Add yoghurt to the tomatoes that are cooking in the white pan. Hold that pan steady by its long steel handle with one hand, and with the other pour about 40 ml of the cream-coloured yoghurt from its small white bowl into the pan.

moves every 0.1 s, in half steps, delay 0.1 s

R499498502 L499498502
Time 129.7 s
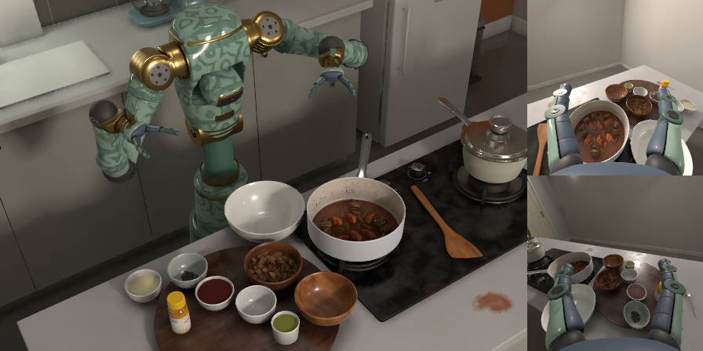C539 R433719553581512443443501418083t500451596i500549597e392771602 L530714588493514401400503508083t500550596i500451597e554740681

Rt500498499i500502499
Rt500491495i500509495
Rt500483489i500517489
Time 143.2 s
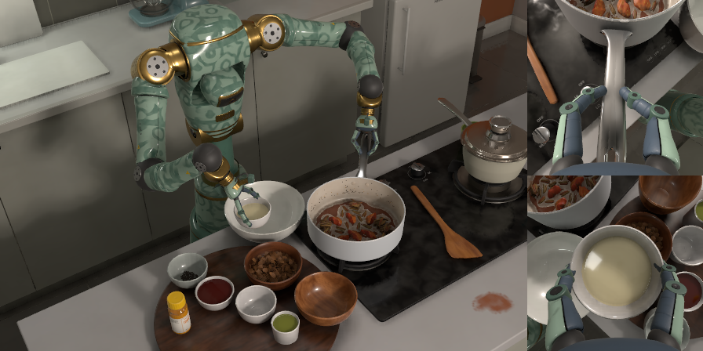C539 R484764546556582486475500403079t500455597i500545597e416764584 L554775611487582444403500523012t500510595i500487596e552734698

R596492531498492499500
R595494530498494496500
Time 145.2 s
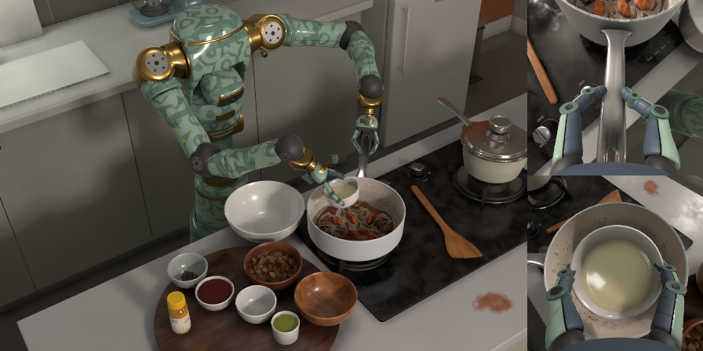C539 R535765561572568487482500402079t500455597i500545597e451760592 L554775611487582444403500523012t500510595i500487596e552734698

hold
hold
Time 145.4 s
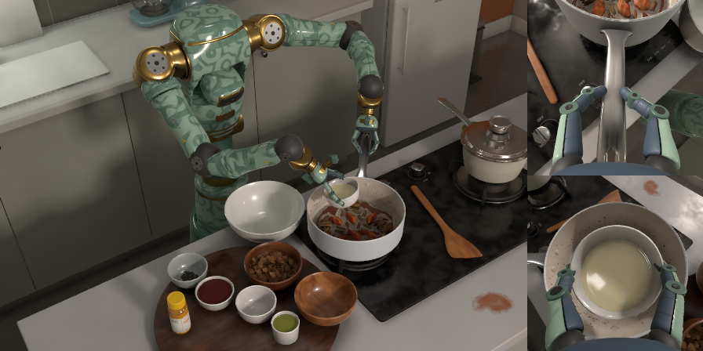C539 R535765561572568487482500402079t500455597i500545597e451760592 L554775611487582444403500523012t500510595i500487596e552734698

hold
hold
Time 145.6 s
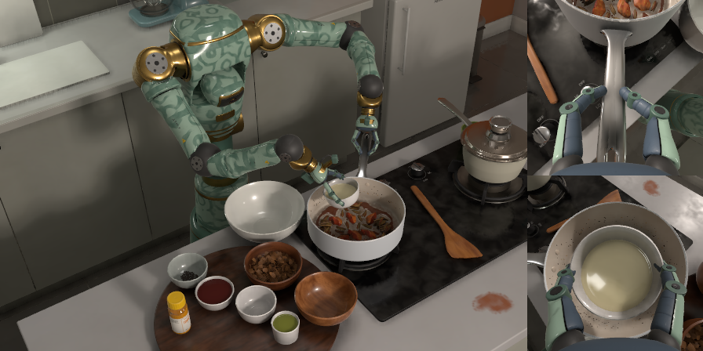C539 R535765561572568487482500402079t500455597i500545597e451760592 L554775611487582444403500523012t500510595i500487596e552734698

hold
hold
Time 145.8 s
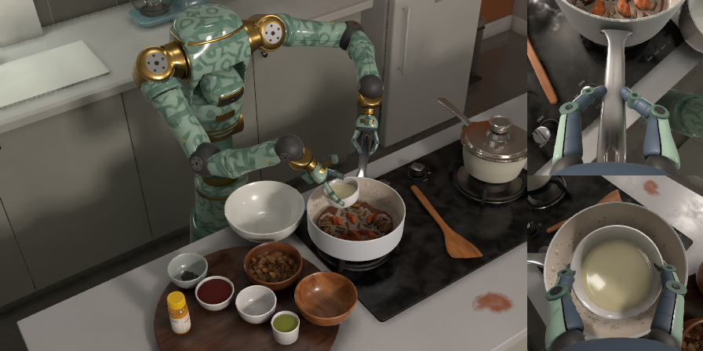C539 R535765561572568487482500402079t500455597i500545597e451760592 L554775611487582444403500523012t500510595i500487596e552734698

hold
hold
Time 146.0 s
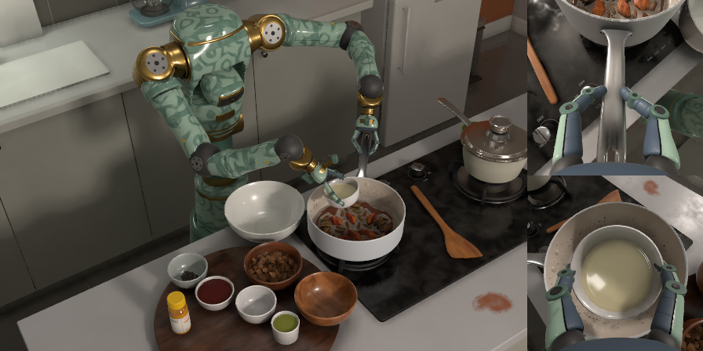C539 R535765561572568487482500402079t500455597i500545597e451760592 L554775611487582444403500523012t500510595i500487596e552734698

hold
hold
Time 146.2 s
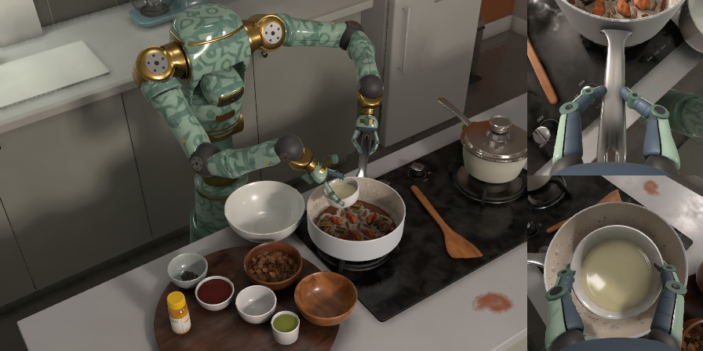C539 R535765561572568487482500402079t500455597i500545597e451760592 L554775611487582444403500523012t500510595i500487596e552734698

hold
hold
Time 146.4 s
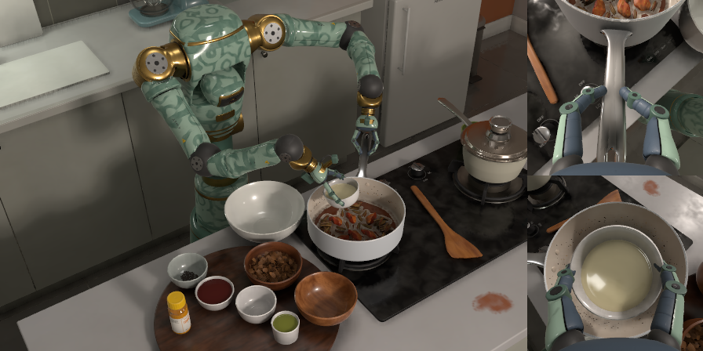C539 R535765561572568487482500402079t500455597i500545597e451760592 L554775611487582444403500523012t500510595i500487596e552734698

R496498502498500496500
R496498502499500492500
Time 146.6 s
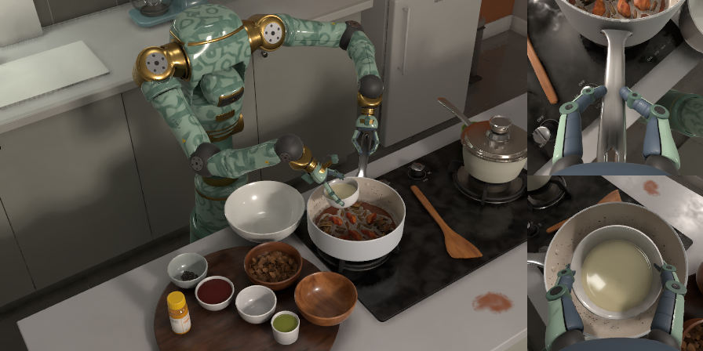C539 R535765561572568487482500402079t500455597i500545597e451760592 L554775611487582444403500523012t500510595i500487596e552734698

R494498501496500485500
R494500501495500479500
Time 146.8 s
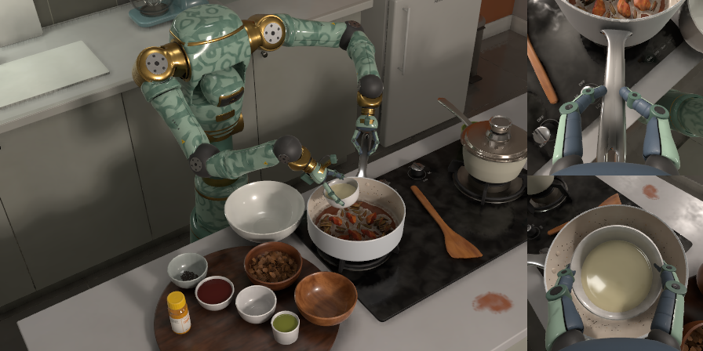C539 R535765561575565487482500402079t500455597i500545597e450761592 L554775611487582444403500523012t500510595i500487596e552734698

R494500501495500474500
R493498502495500469500
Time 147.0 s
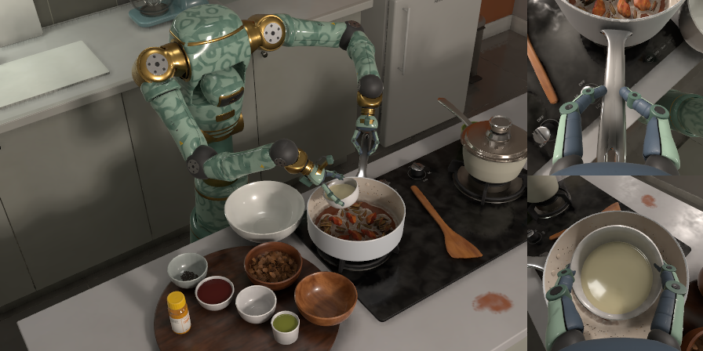C539 R535765561579560486482500402079t500455597i500545597e448764594 L554775611487582444403500523012t500510595i500487596e552734698

R493494502494500468500
R493490502494500468500
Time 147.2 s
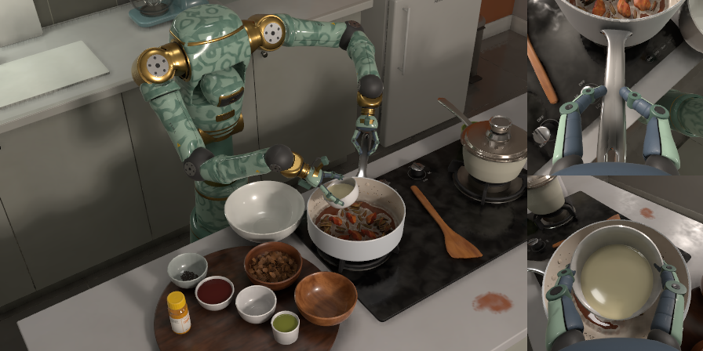C539 R534765561587547484482500402079t500455597i500545597e446767596 L554775611487582444403500523012t500510595i500487596e552734698

R492488501494500468500
R490488503494500468500
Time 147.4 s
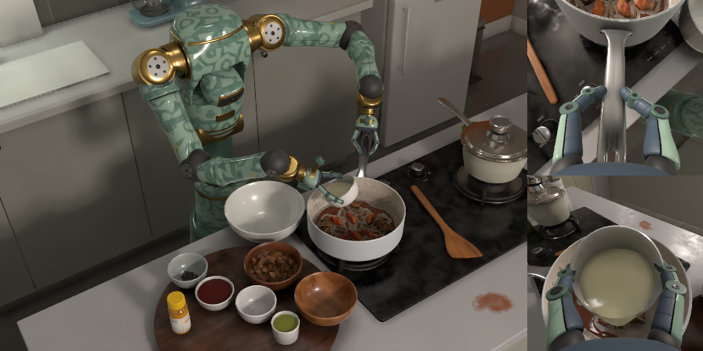C539 R534764561592536483482500402079t500455597i500545597e444769598 L554775611487582444403500523012t500510595i500487596e552734698

R490488503495500469500
R489488502495500469500
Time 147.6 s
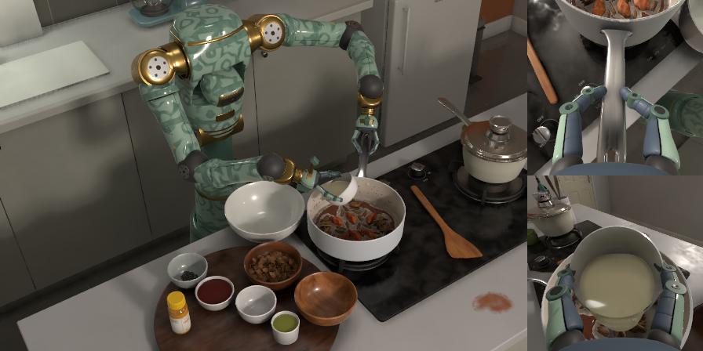C539 R533763561595524483482500402079t500455597i500545597e441772600 L554775611487582444403500523012t500510595i500487596e552734698

R489490502494500468500
R489490504494500468500
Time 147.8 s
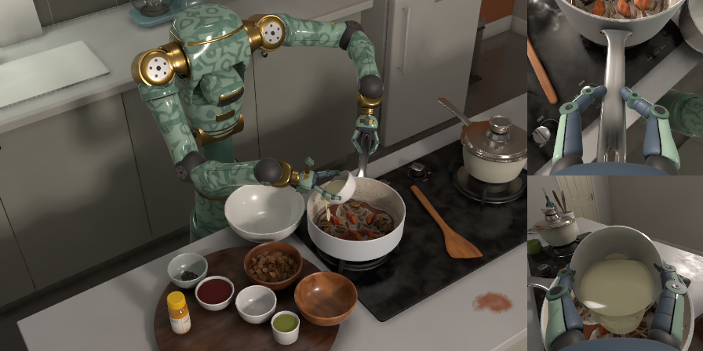C539 R533761561598513482482500402079t500455597i500545597e439773601 L554775611487582444403500523012t500510595i500487596e552734698

R489490504494500468500
R488492503493500470500
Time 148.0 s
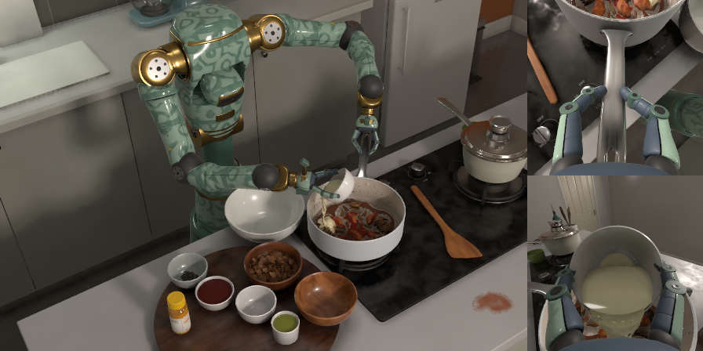C539 R532760562598500482482500402079t500455597i500545597e437774601 L554775611487582444403500523012t500510595i500487596e552734698

R489492502495500474500
R489492502497500478500
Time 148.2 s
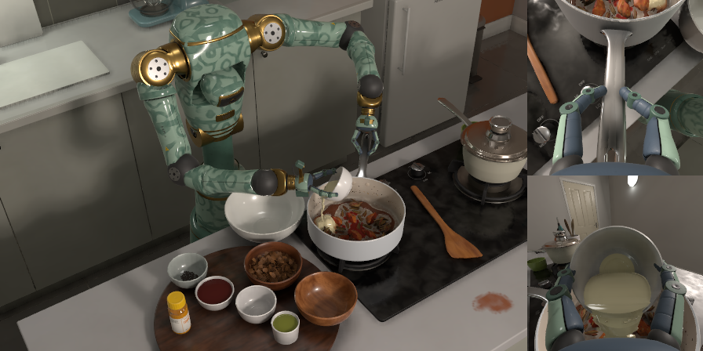C539 R531759562598489482482499402079t500455597i500545597e434774600 L554775611487582444403500523012t500510595i500487596e552734698

R492492501496500482500
R495492504497500488500
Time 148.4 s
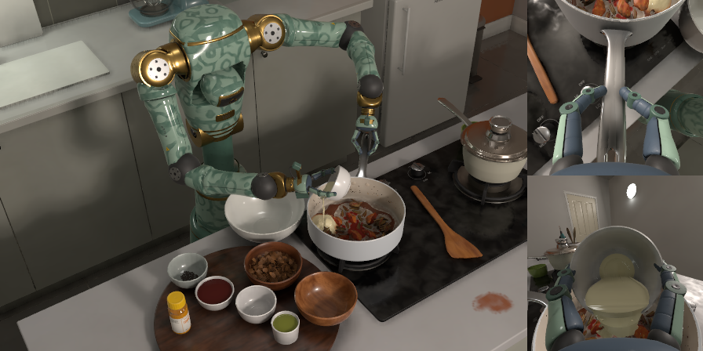C539 R530759562597481482482499402079t500455597i500545597e435775602 L554775611487582444403500523012t500510595i500487596e552734698

R496494502
R496496502
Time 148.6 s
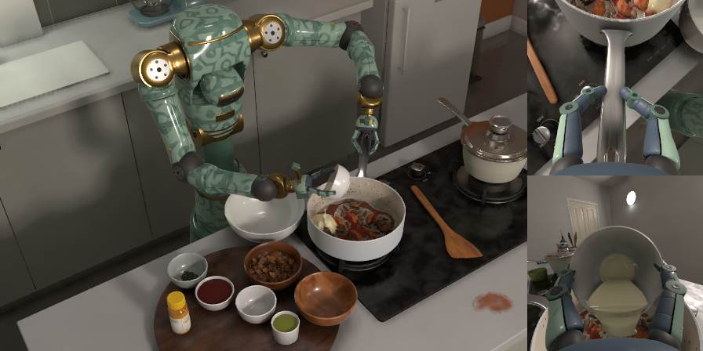C539 R530758562596478482482499402079t500455597i500545597e436776605 L554775611487582444403500523012t500510595i500487596e552734698

hold
R497496500501500498500
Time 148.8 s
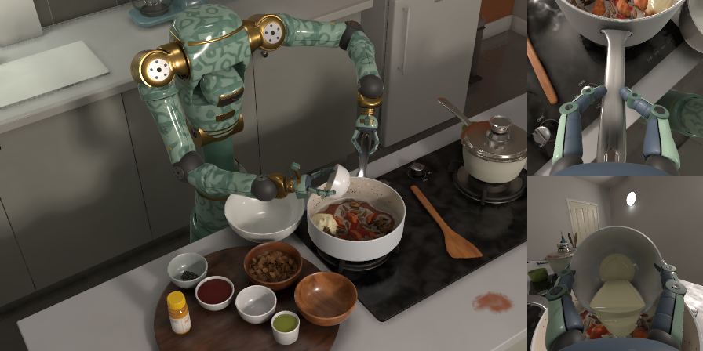C539 R530758562596478482482499402079t500455597i500545597e437776605 L554775611487582444403500523012t500510595i500487596e552734698

hold
hold
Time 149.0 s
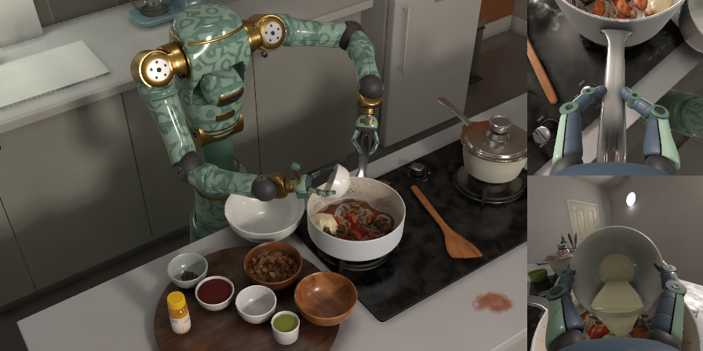C539 R530758562596477482482500402079t500455597i500545597e437776605 L554775611487582444403500523012t500510595i500487596e552734698

R496498502
hold
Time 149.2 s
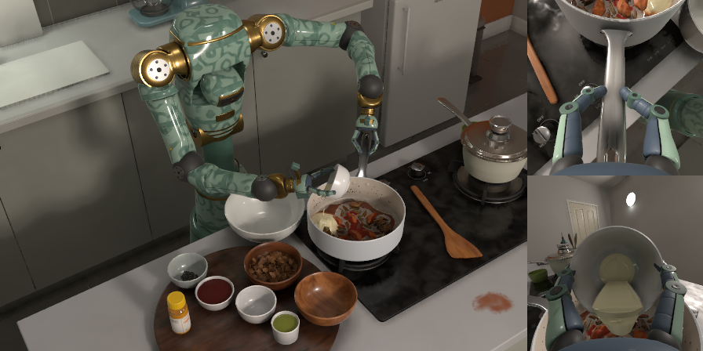C539 R530758562596477482482500402079t500455597i500545597e437776605 L554775611487582444403500523012t500510595i500487596e552734698

hold
hold
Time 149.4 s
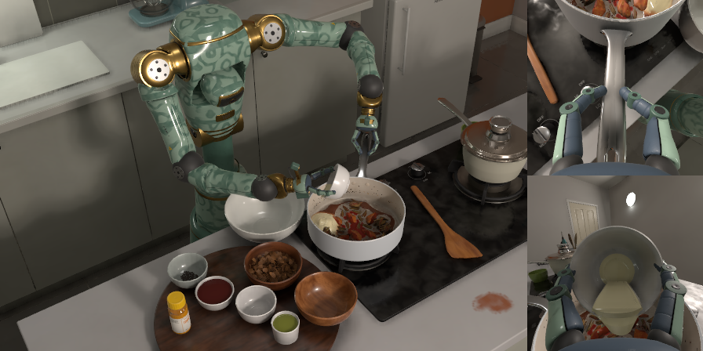C539 R530758562596477482482500402079t500455597i500545597e437776606 L554775611487582444403500523012t500510595i500487596e552734698

hold
hold
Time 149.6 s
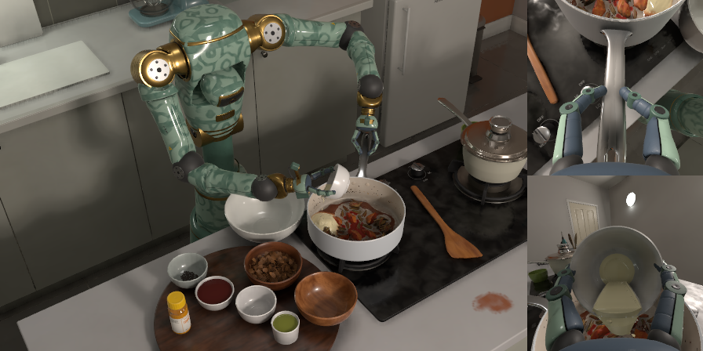C539 R530758562596477482482500402079t500455597i500545597e437776606 L554775611487582444403500523012t500510595i500487596e552734698

hold
hold
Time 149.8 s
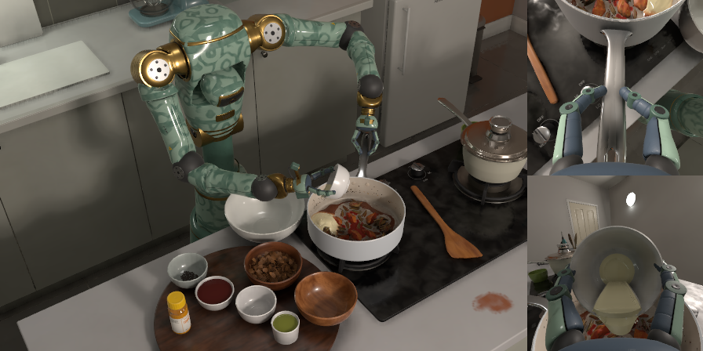C539 R530758562596477482482500402079t500455597i500545597e437776606 L554775611487582444403500523012t500510595i500487596e552734698

hold
hold
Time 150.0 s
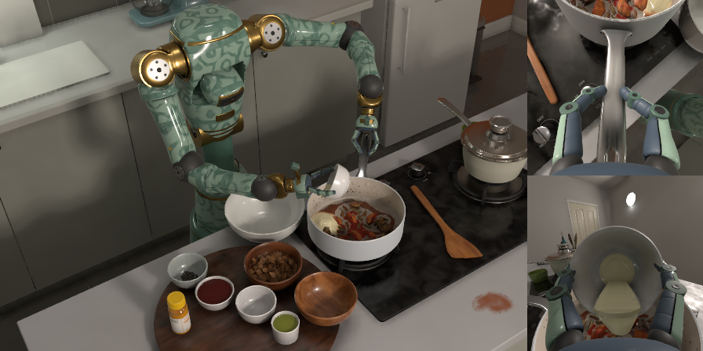C539 R530758562596477482482500402079t500455597i500545597e437776606 L554775611487582444403500523012t500510595i500487596e552734698

hold
hold
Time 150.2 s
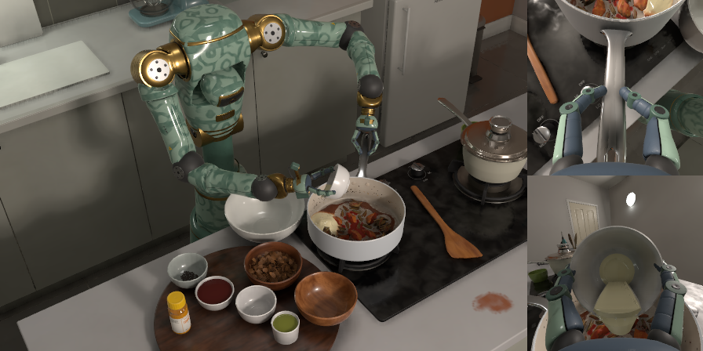C539 R530758562596477482482500402079t500455597i500545597e437776606 L554775611487582444403500523012t500510595i500487596e552734698

hold
hold
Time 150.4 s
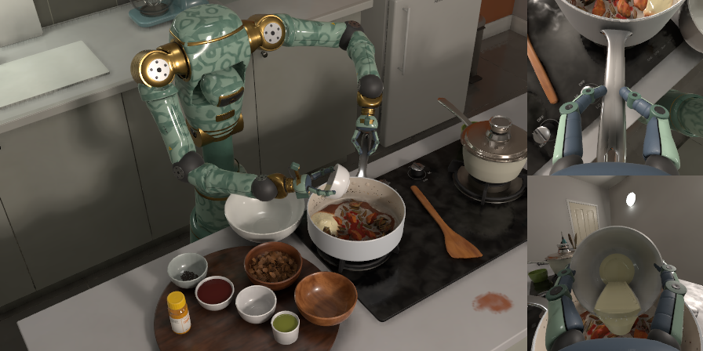C539 R530758562596477482482500402079t500455597i500545597e437776606 L554775611487582444403500523012t500510595i500487596e552734698

hold
hold
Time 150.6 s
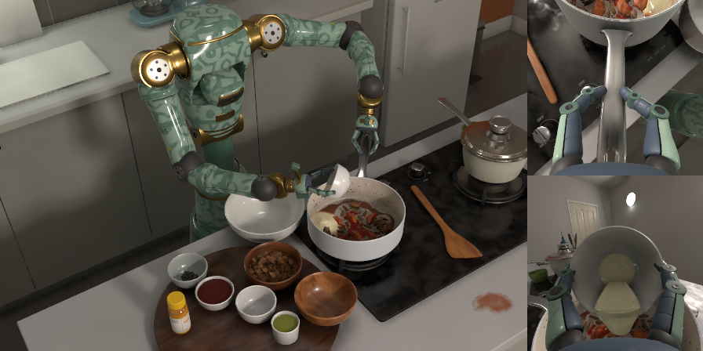C539 R530758562596477482482500402079t500455597i500545597e437776606 L554775611487582444403500523012t500510595i500487596e552734698

hold
hold
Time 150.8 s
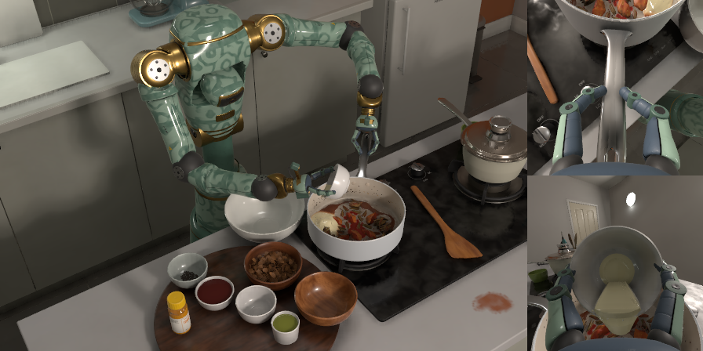C539 R530758562596477482482500402079t500455597i500545597e437776606 L554775611487582444403500523012t500510595i500487596e552734698

hold
hold
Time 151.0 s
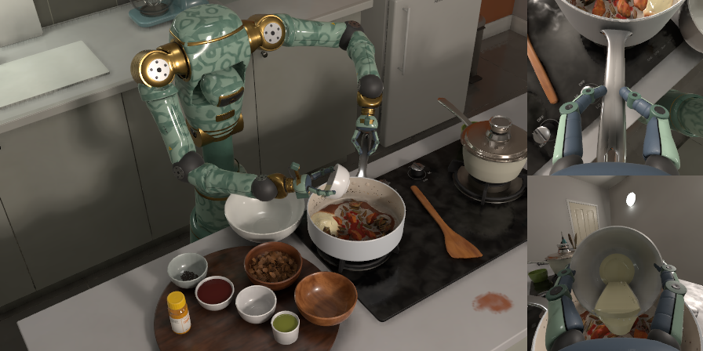C539 R530758562596477482482500402079t500455597i500545597e437776606 L554775611487582444403500523012t500510595i500487596e552734698

hold
hold
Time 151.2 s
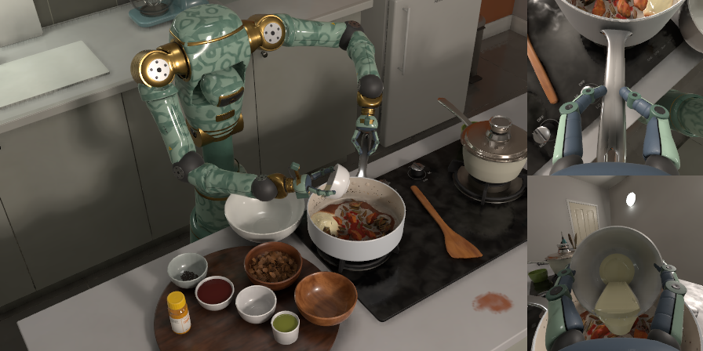C539 R530758562596477482482500402079t500455597i500545597e437776606 L554775611487582444403500523012t500510595i500487596e552734698

hold
hold
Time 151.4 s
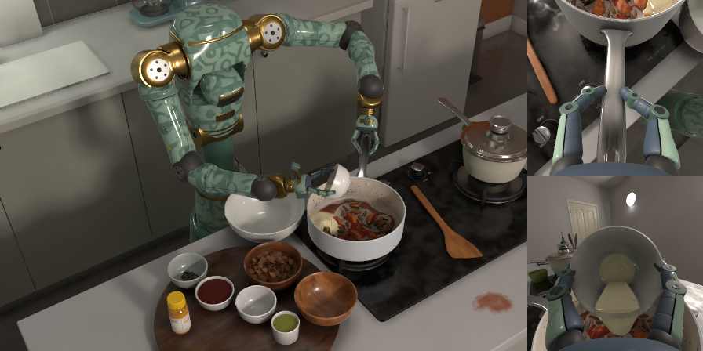C539 R530758562596477482482500402079t500455597i500545597e437776606 L554775611487582444403500523012t500510595i500487596e552734698

hold
hold
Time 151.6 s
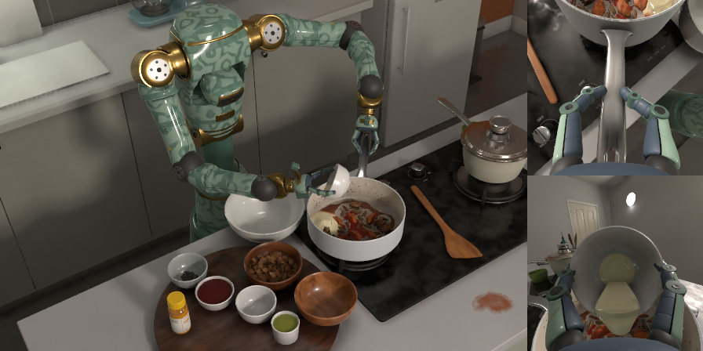C539 R530758562596477482482500402079t500455597i500545597e437776606 L554775611487582444403500523012t500510595i500487596e552734698

hold
hold
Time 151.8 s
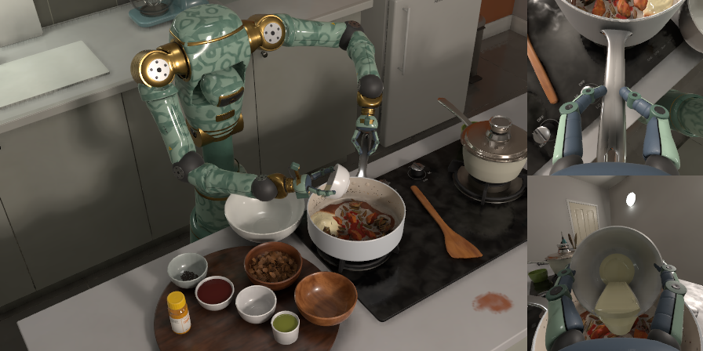C539 R530758562596477482482500402079t500455597i500545597e437776606 L554775611487582444403500523012t500510595i500487596e552734698

hold
hold
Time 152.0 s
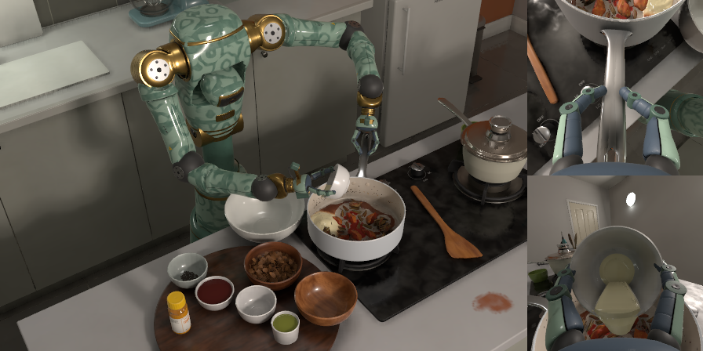C539 R530758562596477482482500402079t500455597i500545597e437776606 L554775611487582444403500523012t500510595i500487596e552734698

hold
R497500500500500503500
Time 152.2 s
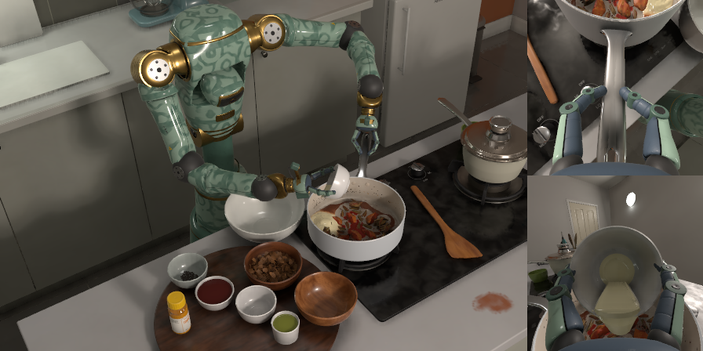C539 R530758562596477482482500402079t500455597i500545597e437776606 L554775611487582444403500523012t500510595i500487596e552734698

R500502500501500508500
R504502501502500514500e477482453
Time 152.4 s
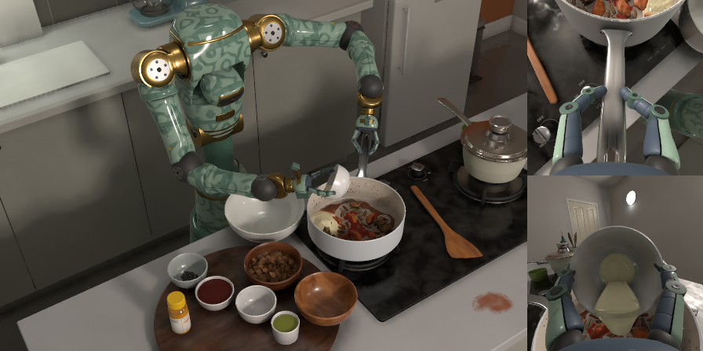C539 R530758562596479482482500402079t500455597i500545597e436776605 L554775611487582444403500523012t500510595i500487596e552734698

R504504501505498521500e471472439
R503504500505498526500
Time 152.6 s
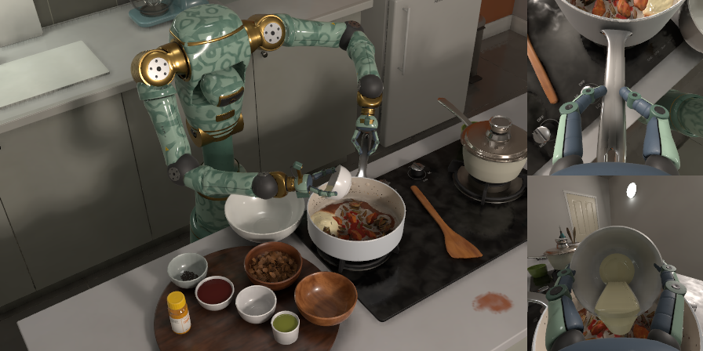C539 R531759562597486482482500402079t500455597i500545597e434775600 L554775611487582444403500523012t500510595i500487596e552734698

R504502501504500528500
R506504499505502531500
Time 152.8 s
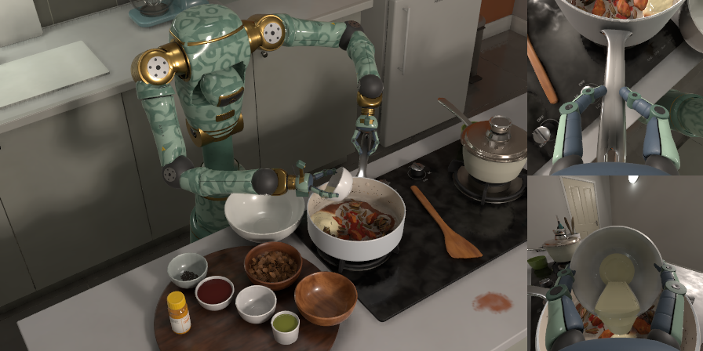C539 R531760561598496483483499402079t500455597i500545597e431772595 L554775611487582444403500523012t500510595i500487596e552734698

R506506499506502532500
R504506498506500532500
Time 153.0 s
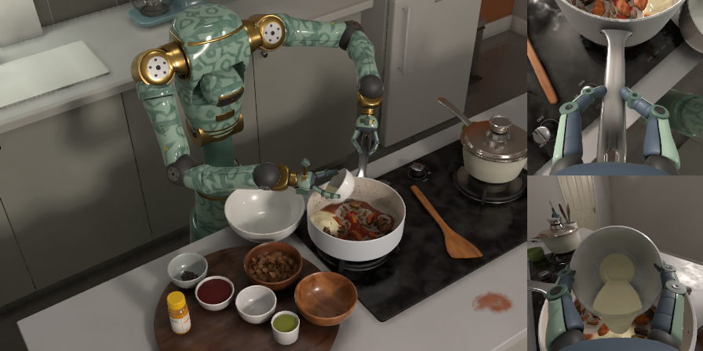C539 R532761561598508482482499402079t500455597i500545597e434772596 L554775611487582444403500523012t500510595i500487596e552734698

R504506498507500530500
R503508500507500530500
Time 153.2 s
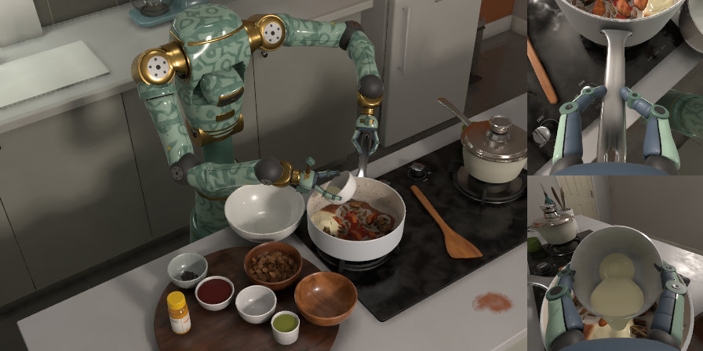C539 R533762561596521483482499402079t500455597i500545597e437771596 L554775611487582444403500523012t500510595i500487596e552734698

R503506500505500531500
R503506500505500531500
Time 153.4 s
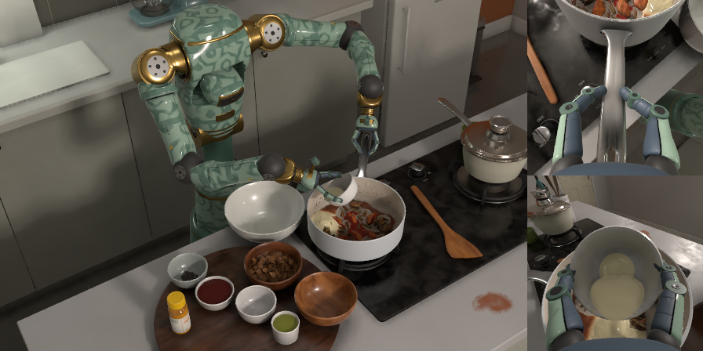C539 R534764561593532483482500402079t500455597i500545597e439770595 L554775611487582444403500523012t500510595i500487596e552734698

R502508501506500532500
R502504501506500532500
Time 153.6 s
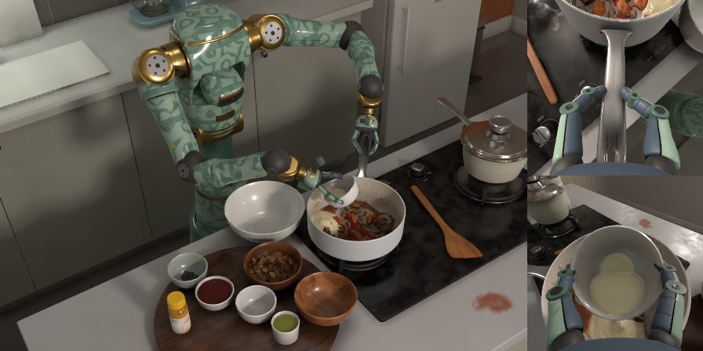C539 R534764561590541484482500402079t500455597i500545597e441767594 L554775611487582444403500523012t500510595i500487596e552734698

R502498501506500529500
R499494502505500526500
